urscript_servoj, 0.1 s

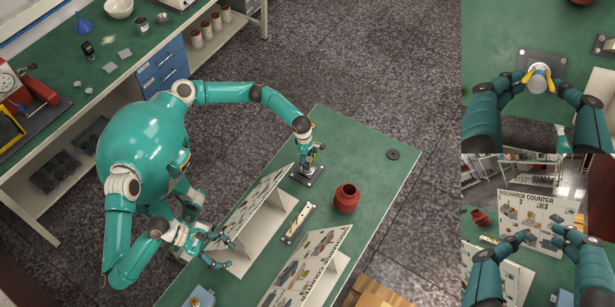R joints 39 70 25 131 -119 83 -58, 519 -344 336, 89 13 -44, 15 -99 1, 42, tips 0 -30 145, 12 30 147, -12 29 146. L joints 85 51 -44 79 -114 97 -58, 631 236 104, 19 3 -98, -11 -99 -6, 43, tips 0 30 146, 12 -30 147, -12 -29 147. Torso joints 424. Base. Camera 783 -717 1531, -28 50 -82, 92 38 -8
servoj([0.6859, 1.2277, 0.4328, 2.2878, -2.0712, 1.4451, -1.0100]) # right
rq_move(169) # right
set_thumb([0.000, -0.030, 0.145]) # right
set_index([0.012, 0.030, 0.147]) # right
set_middle([-0.012, 0.029, 0.146]) # right
servoj([1.4862, 0.8974, -0.7633, 1.3802, -1.9886, 1.6977, -1.0048]) # left
rq_move(169) # left
set_thumb([0.000, 0.030, 0.146]) # left
set_index([0.012, -0.030, 0.147]) # left
set_middle([-0.012, -0.029, 0.147]) # left
set_torso([0.424])
set_base([0.000, 0.000, 0.0000])

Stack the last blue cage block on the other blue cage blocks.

servoj([0.6853, 1.2276, 0.4342, 2.2882, -2.0707, 1.4454, -1.0101]) # right
rq_move(170) # right
set_thumb([0.000, -0.031, 0.145]) # right
servoj([1.5015, 0.9067, -0.7566, 1.3914, -1.9757, 1.7198, -0.9991]) # left
set_middle([-0.012, -0.029, 0.146]) # left
